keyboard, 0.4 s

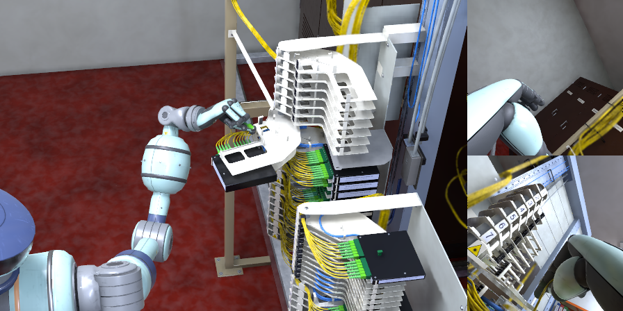R 59 1187 1483, 82 32 -47, 34 -94 -5, 0, tips 8 54 119, 20 33 118, 7 46 64, -10 43 56. L -632 1139 1426, 93 -5 36, 36 20 -91, 96, tips 15 12 123, 21 -106 124, 4 -106 125, -13 -107 122. Camera 2306, 1 65 76, 100 -1 0

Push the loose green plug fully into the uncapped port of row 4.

R> d25 f1 s3 q6 j6 thumb -2 -27 12 index -5 28 15 middle 0 -2 4 ring 0 -1 3
